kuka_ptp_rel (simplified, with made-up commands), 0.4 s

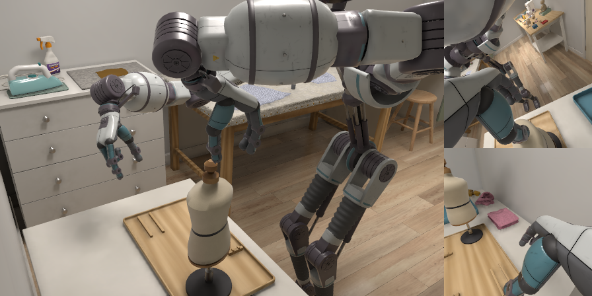R joints 75 27 -42 80 84 -76 -2, 788 -38 207, -35 35 -87, 70 71 0, 60, tips 21 3 153, 22 112 154, 9 55 93. L joints 146 47 -125 80 138 -114 -138, 649 381 447, 1 -1 -100, 97 23 1, 60, tips 22 -18 153, 34 -98 155, 9 -98 155. Torso joints 496. Camera 977 1015 833, -38 -79 -48, -91 42 3

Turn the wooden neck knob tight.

R: PTP_REL {A1 -0.06, A2 -0.05, A3 -0.02, A4 -0.19, A5 0.03, A6 0.03, A7 -0.14}
R: GRIP(60.1)
L: PTP_REL {A1 2.23, A2 6.59, A3 -0.01, A4 0.20, A5 1.52, A6 -0.07, A7 9.32}
L: GRIP(59.4)
